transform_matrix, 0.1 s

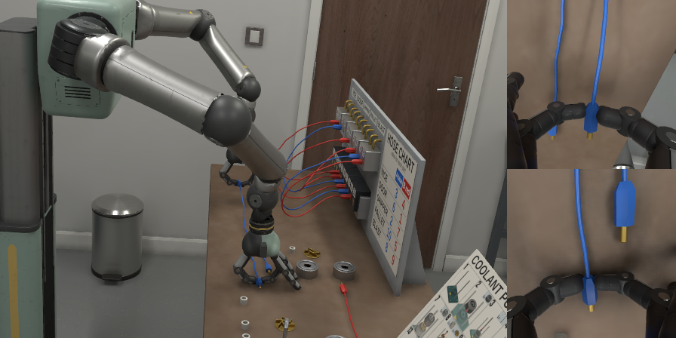R 501 -167 0, 6 -1 -100, 100 8 6, 8, tips 0 -16 128, 23 91 138, 0 9 128, -23 91 138. L 453 329 58, 4 2 -100, -98 -17 -4, 8, tips 0 14 126, 23 -78 145, 0 -12 132, -23 -89 140. Base. Camera 360 -1587 818, 6 94 -34, 100 -3 9
right matrix: -0.075 0.995 0.065 0.501 0.997 0.075 -0.010 -0.167 -0.015 0.064 -0.998 0.000; gripper: 0.008; thumb: 0.000 -0.016 0.128; index: 0.023 0.091 0.138; middle: 0.000 0.009 0.128; ring: -0.023 0.091 0.138
left matrix: 0.174 -0.984 0.040 0.453 -0.985 -0.173 0.024 0.329 -0.016 -0.044 -0.999 0.058; gripper: 0.008; thumb: 0.000 0.014 0.126; index: 0.023 -0.078 0.145; middle: 0.000 -0.012 0.132; ring: -0.023 -0.089 0.140
base: 0.000 0.000 0.000

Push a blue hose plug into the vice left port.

right matrix: -0.075 0.996 0.044 0.498 0.997 0.076 -0.013 -0.167 -0.016 0.043 -0.999 0.001; gripper: 0.000; thumb: 0.000 0.001 0.117; index: 0.023 0.085 0.141; middle: 0.000 -0.013 0.114; ring: -0.023 0.088 0.140
left matrix: 0.174 -0.984 0.040 0.453 -0.985 -0.173 0.024 0.328 -0.017 -0.044 -0.999 0.063; gripper: 0.000; thumb: 0.000 -0.001 0.115; index: 0.023 -0.079 0.145; middle: 0.000 0.013 0.114
